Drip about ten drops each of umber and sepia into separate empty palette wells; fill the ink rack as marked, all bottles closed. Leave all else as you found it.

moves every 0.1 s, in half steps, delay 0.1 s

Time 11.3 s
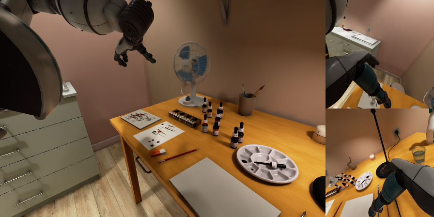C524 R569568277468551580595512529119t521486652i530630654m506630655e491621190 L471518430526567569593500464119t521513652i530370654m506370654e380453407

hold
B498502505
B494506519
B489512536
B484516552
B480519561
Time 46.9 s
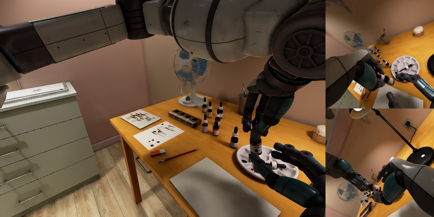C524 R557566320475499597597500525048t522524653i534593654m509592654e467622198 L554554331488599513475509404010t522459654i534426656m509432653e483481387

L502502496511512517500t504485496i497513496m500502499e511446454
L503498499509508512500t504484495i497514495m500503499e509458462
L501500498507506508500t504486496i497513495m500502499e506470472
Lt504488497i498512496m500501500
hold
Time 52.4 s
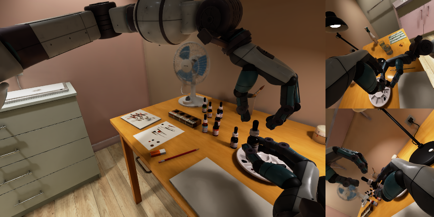C524 R555566329475499597597500525019t521537653i533576655m509576654e466624206 L555546330500600501416499555031t522468653i534416655m509416655e446477418

L500500500497530501500
L501500498497514501500
hold
hold
hold
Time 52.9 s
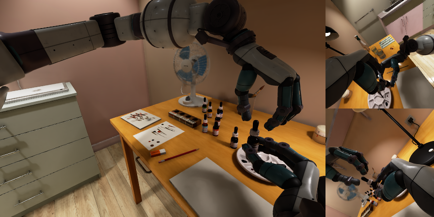C524 R555566329475499597597500525019t521537653i533576655m509576654e466624206 L555546330500600500432500574031t522468653i534416655m509416655e448486419

L500502500498500499500t500497500i500503500m500503500
L499506502496500498500t500499500i500501500m500501500
L498512504t500495499i500502499m500502499
L500516504t500499500i500502500m500501500
L499520502t499500500i499500500m501500500
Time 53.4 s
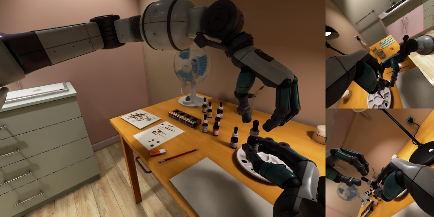C524 R555566329475499597597500525019t521537653i533576655m509576654e466624206 L555548330501600498432502574026t522465653i534418654m509418654e447487420

L499522502t500498500i500501500m500502500e501504503
L499522502t500492498i500504499m500504498
L501520503t500498500i501502500m500502500
L499520502t500499500i500501500m500501500
L499518502t500505501m500499501
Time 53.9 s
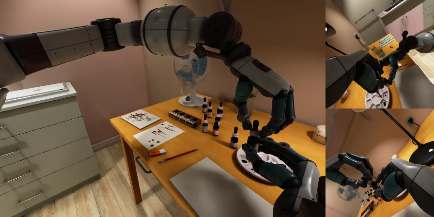C524 R555566329475499597597500525019t521537653i533576655m509576654e466624206 L555553331501600498432502574019t522461652i534421654m509421654e447490420

Rt503532488 L499514502t500501500
L499508502t500495499i500503499m500502499
L500502500500496500500t501490498i499504499m500504499
L500500500500492500500t500501501i500500501m500500501
L500500500500494500500i500501501m500502501
